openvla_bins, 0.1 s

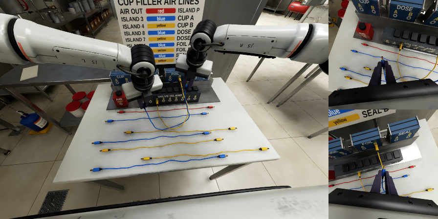R 111 -117 554, 0 35 94, 95 29 -11, 13. L -97 -21 510, -17 38 91, 88 -36 31, 13. Base. Head -5 50. Camera 1368, 0 -64 -77

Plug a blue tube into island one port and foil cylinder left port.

116 123 136 129 119 118 0 132 128 139 128 137 139 0 128 128 128 128 128
